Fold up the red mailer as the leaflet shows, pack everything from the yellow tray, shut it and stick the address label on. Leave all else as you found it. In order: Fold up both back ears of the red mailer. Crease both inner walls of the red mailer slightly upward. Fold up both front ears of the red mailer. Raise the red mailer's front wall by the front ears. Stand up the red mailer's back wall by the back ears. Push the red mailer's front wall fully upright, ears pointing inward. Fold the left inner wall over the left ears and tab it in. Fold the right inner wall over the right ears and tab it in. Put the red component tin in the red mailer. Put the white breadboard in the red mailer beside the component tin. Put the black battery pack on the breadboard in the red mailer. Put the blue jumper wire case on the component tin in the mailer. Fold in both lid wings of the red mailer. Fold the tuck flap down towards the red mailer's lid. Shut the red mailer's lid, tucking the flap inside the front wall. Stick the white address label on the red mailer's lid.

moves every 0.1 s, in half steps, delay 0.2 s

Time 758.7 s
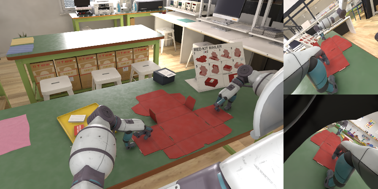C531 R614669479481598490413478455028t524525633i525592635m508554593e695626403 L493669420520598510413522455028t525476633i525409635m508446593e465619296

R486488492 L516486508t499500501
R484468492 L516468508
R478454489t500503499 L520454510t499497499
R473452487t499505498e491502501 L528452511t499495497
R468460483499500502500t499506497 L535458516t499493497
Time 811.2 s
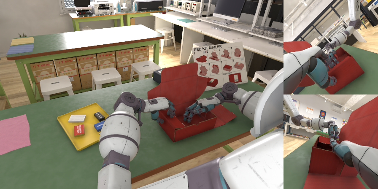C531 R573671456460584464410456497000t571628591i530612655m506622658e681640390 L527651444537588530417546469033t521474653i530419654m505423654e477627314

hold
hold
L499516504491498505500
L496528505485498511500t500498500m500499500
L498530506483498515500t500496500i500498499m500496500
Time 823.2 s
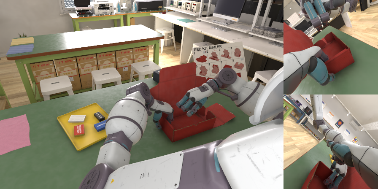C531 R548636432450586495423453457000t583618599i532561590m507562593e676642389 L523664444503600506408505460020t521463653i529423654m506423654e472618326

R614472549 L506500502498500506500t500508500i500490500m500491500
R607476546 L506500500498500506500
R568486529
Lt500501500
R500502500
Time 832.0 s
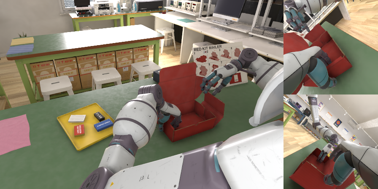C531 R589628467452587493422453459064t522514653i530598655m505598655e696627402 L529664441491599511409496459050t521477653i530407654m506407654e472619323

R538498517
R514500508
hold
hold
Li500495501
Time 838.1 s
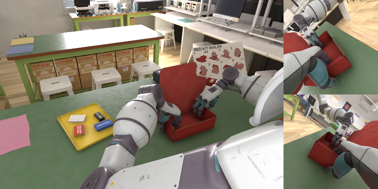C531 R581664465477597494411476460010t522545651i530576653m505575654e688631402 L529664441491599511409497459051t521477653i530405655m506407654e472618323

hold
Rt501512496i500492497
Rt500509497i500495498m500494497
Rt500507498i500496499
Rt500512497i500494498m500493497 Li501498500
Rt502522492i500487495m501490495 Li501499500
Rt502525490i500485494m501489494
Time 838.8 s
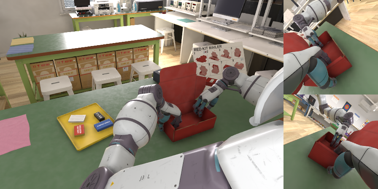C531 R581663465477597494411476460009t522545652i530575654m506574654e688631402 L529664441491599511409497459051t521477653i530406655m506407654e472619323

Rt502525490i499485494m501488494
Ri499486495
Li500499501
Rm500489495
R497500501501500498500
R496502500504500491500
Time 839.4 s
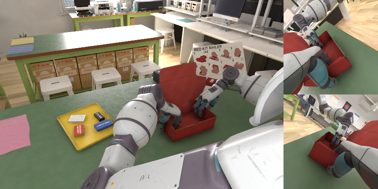C531 R582664465477597494411476460004t521548651i530572653m506572654e688631402 L529664441491599511409497459050t521477653i530407654m506407654e472619323

R494504498507500483500
R494506498507500481500
R494508498507500483500
R496510499
R498510499501500496500
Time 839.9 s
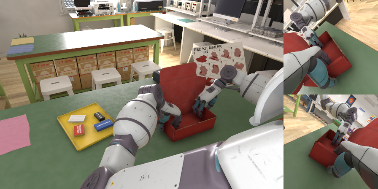C531 R581664465487599498409487460003t521548651i530572653m506572653e687629404 L529664441491599511409496459050t521477653i530407655m506407654e472619323

hold
hold
Rt502521492i500490497 L498484499
Rt501515495i500494498m501492497 L500454500i501499500
Rt501511496i500496499m501494497 L501422503i500500499
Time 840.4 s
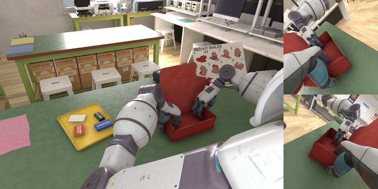C531 R581664465491600500409492459003t521548651i530571653m506571653e687628406 L529664441491599511409496459050t521477653i530407655m506407654e472619323

Rt500509497i500498499m500495498 L502414501i500501499
Rt500507498i500499500 L503414499
Rt500505498i500499500m500495498 L506422496501500496500
Rt500504499i500500501m500496498 L512436492506502485500
Rm500496499 L518454486511504472500
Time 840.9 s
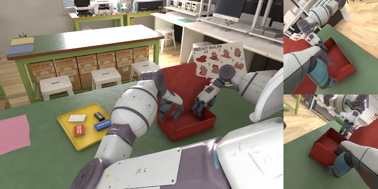C531 R581664465491600500409492459004t522547652i530572653m506572653e687628406 L530646441490599511409495459050t521477653i530407654m506407654e468613327

Rt500504499 L524470484515506467500
Ri500499499 L526476484518506466500
L528480483516506465500
Rt500504499 L528482483516506465500
L528484483518506466500
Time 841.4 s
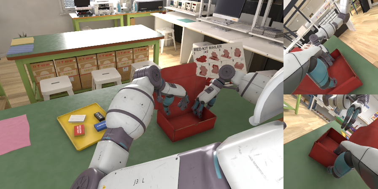C531 R581664465491600500409492459005t521546652i530573654m505571654e687628405 L536633438512597522409519463050t521477653i530407654m506407654e468616319

R500506500i500500501 L526486484517504468500e521532457
L516492491511502478500
L505498498
Ri500498498
hold
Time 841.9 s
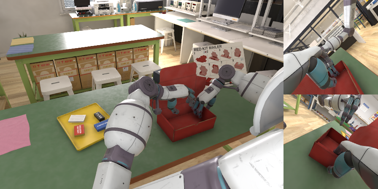C531 R581664465491600500409492459006t521546652i530573654m505572654e687628405 L543628434537587534416547472050t521477653i530407654m506407654e472624309

hold
hold
L497502501
hold
hold
hold
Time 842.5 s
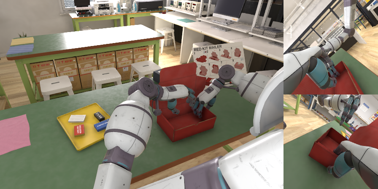C531 R581664465491600500409492459005t521546652i530573653m505571654e687628405 L543628434538586534417548472050t521477653i530407654m506407654e472624309

Lt506497501i500495501m500499501
Lt536480498i501476499m500486503
Ri500499500 Lt561454483i504448490m500458503
Lt558432461i506429470m500423484
Lt524423447i506448472m501426472
Lt491438454i503475481m501458478
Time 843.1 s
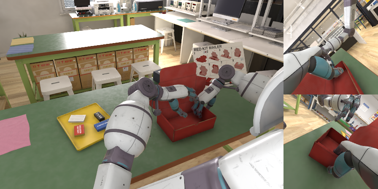C531 R581664465491600500409492459006t521546652i530573653m505571654e687628405 L543628434538586534417548472056t573447646i533366650m506376659e472624309

Lt482465475i501494494m500486489
Lt490488491i500502501m500499499
Lt497499501i499521512m500510506
Lt503504503i497548514m500539515
Lt502505505i497558504m500563508
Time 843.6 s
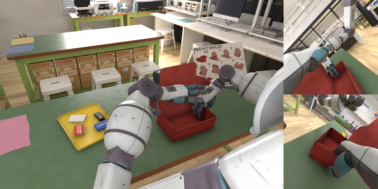C531 R581664465491600500409492459006t521546652i530573653m505571654e687628405 L543628434538586534417548472030t577374592i537330628m506318634e472624309

Lt504504502i498545492m501560496
Lt505504501i499521492m500533492
Lt504503502i500508495m500511496
Li500503498m500504497
hold
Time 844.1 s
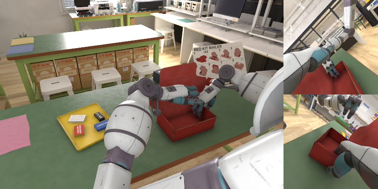C531 R581664465491600500409492459006t521546652i530573653m505571654e687628405 L543628434538586534417548472000t582380597i533397632m507392640e472624309

L514504508i499512494m500515492
L542510519i499521487m500524486
L564512527i499525480m500528479
Ri500500501 L571512532i500521477m500523474
L569512531i500518474m500519471
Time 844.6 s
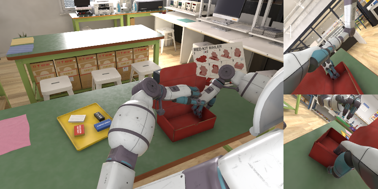C531 R581664465491600500409492459006t521546652i530573653m505571654e687628405 L548630436538586533417548472000t583382599i532416620m507413627e474625311

L568512529i501501499m500501499
L564514527i500500499m500500499
Ri500498499 L559518525t499500500i500500499m500501498
L551524522i500501497m500502497
L544528519i500501497m500502496
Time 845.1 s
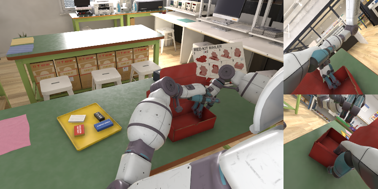C531 R581664465491600500409492459006t521546652i530573654m505571654e687628405 L566633445538586533417548472000t583382599i532432601m507431605e483629322

L539532515t497498499i500501497m500501496
L534534513500500500500t496498499m500501496
R500506500 L531534514t496498499i500501497m500501497
L531536514t496498499i500501497m500501497
L531536514t496498499
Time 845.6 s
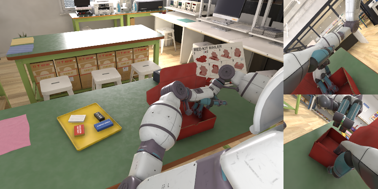C531 R581664465491600500409492459005t521546652i530573654m505571654e687628405 L577641449538586533417548472000t579380598i532435595m507435598e491633327

L531536514t496498499i500501498m500501498
L524528509t496499499m500501498
L513516505t497499499i500500498
Lt510505502i500502498m500502498
Lt510505502
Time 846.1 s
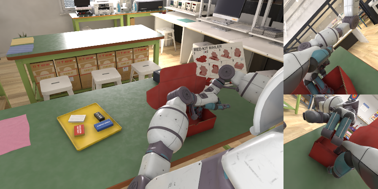C531 R581665465491600500409492459005t521546652i530572654m505571654e687628405 L585649452538586533417548472000t573377596i532436591m507436594e498636330

Lt509504502i500502499
L500508500
L501524498500502500500
L499536497
L499538497500502500500
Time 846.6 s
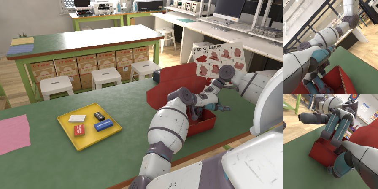C531 R581665465491600500409492459005t521546652i530572654m505571654e687628405 L585651452538586533417548472000t584382599i532438589m507438593e498636329

L498530499
L500526500
L500526500
L500532500m500501502
L500536500
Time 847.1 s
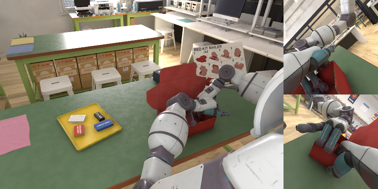C531 R581665465491600500409492459005t521546652i530572654m505571654e687628405 L584657452539586533416548474000t584382599i532438589m507437591e500638328

L500540500i500501501m500502503
L502542501
L502540501
Li500501502m501503503
Ri500499500 Li500502502
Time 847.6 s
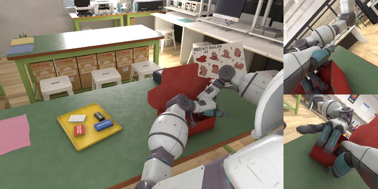C531 R581665465491600500409492459006t520546652i530572654m505571654e687628405 L584658452539586534417549474000t584382599i532438589m507437591e500638327

Rt501505499m501496498 Lm500503504
L502540501
L502542501
Rm500498499 L504534501i500499499m500502501
Rt501507498
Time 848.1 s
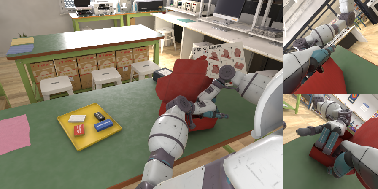C531 R581665465491600500409492459006t521544653i530572654m506570653e687628405 L584660452540585534417549474000t584382599i532439591m507439594e501639326

Lm500502500
hold
Lm500502499
L506528502
L506516502
L506506502m499502499
L506496502
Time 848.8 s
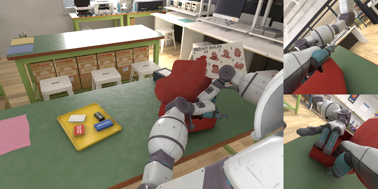C531 R581665465491600500409492459006t520544653i530571654m506570653e687628405 L584660451540584535417550474000t584382599i533438590m507439594e501639325

Rm500498500 L504484501m499500499
L502472501
Rm500497499 L500464500m500499500
Rt501505499i500498499m500496498 L500462500m501499500
Rt501502500i500500499m500497499 L500468500
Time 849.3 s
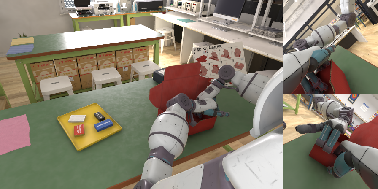C531 R581665465491600500409492459006t521546652i530572654m506572654e687628405 L585657452539586533416548473000t584382599i533438590m506440592e500638328

Rt501503500 L500480500m500499500
Rt501504499i500499500m500496499 L500494500
Rt501503499 L500498500
Rt501504499
Ri500498499
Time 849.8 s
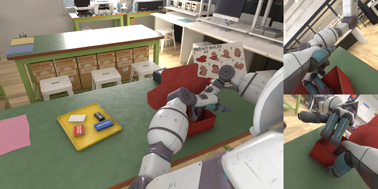C531 R581665465491600500409492459006t521546653i530573653m506572654e687628405 L585650452538586533416547473000t584382599i533438590m507439592e498636329

Rt501506498
R500502500t501503499i500499500m500498499
R499500497501502498500t500499500i500500501m500499500
R497496497501502496500i500501500m500501500
R497496497501500496500t500499500
R494496498501500496500i500502500m500502500
R494496498502500494500t500499500i500502500
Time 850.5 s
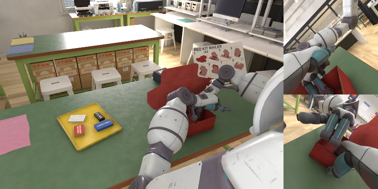C531 R581664465493600500409493460008t521544653i530573654m505572655e687628405 L585650452539586533416548473000t584382599i533438590m507439592e498636329

Rt500495500i500505500m500505500
R499500497501500498500t500490501i500509501m500510500
Rt501488501i500512501m500512500
Rt501490501i500510501m500509500
R500500500t500494500i500505500
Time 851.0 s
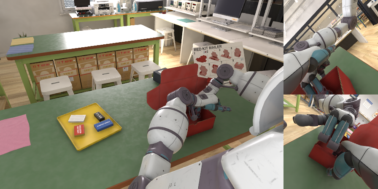C531 R580664465496600502409497460023t521537653i530581654m505580655e686627407 L585650452539586533416548473000t584382599i533438590m507439592e498636329

Ri500501500
hold
R500498500t500499500m500501500 L494492498
R501488498499502504500t500496500i500503500m500504500 L476464491
R501476498498502506500 L455438482
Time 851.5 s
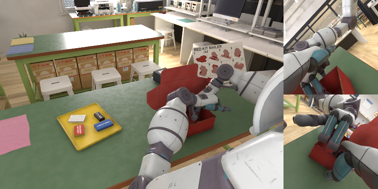C531 R580664465496600502408497460038t521529653i530588655m505587655e686628407 L584650452539586533416548473000t584382599i533438590m507439592e498636329

R501468498498502506500 L439432474e444472484
R500466500498500506500 L426442469
R500464500 L417452465
R502458501499500504500 L411462465
R502454501499500504500 L405470463
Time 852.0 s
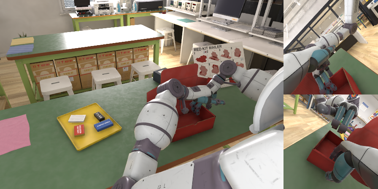C531 R580657464491600500408492461045t521525653i530590655m505591655e688627407 L570635445538586533416547473000t584382599i533438590m507439592e487631325

R504454501 L406476461
R504452501497500503500 L411478463
R507452503497504503500 L424482470
R512454503497514503500 L444488478
R518456503495526502500 L465494486
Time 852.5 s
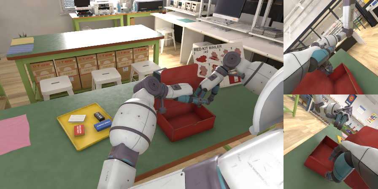C531 R581644464488599499408489461045t521525653i530590655m505591655e689624409 L546627435538586533416548473000t584382599i533438590m507439592e474625312

R526456504492532503500 L481498493
R529454507494536504500
R528456507494536504500
R528458505494536504500e528502477
R528456505492536503500
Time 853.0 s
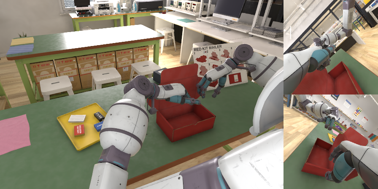C531 R586632466485599498402485487045t521525653i530591655m505591655e696623407 L540626433539586533416548473000t584382599i533438590m507439592e470623308

R528456505492536503500 L500500500
R528454507494536504500
R528458505495536502500
R530456505495536502500
R528456505494536504500
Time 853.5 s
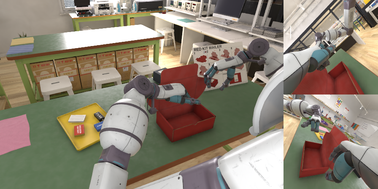C531 R593620467481598497404482521045t521525653i530591655m505591655e703622402 L540626433539586533416548473000t584382599i533438590m507439592e470623308

R528456505494536504500
R528456505493536502500e508500490
R528456505493536502500
R526456506495536502500
R528456505495536502500
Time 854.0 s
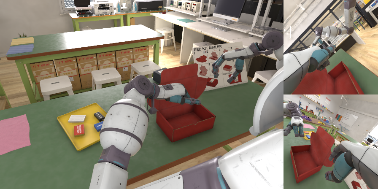C531 R601608468478597498417482552045t521525653i530591655m505591655e709621398 L540626433539586533416548473000t584382599i533438590m507439592e470623308

R525460503495532502500
R514476503497518501500
R504494501
hold
R500500500500500500500
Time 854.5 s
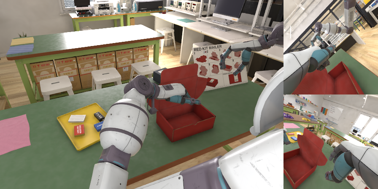C531 R606599469476597501433483572045t521525653i530591655m505591655e710620398 L540626433539586533416548473000t584382599i533438590m507439592e470622308

Lt500501500i500501502m500500501
R500500500 Lt510516511i499504520m500500508
Lt512553534i498492549m500493531
Lt486588550i498459560m500463554
Lt437607542i499428539m499443549
Lt434580521m499442527
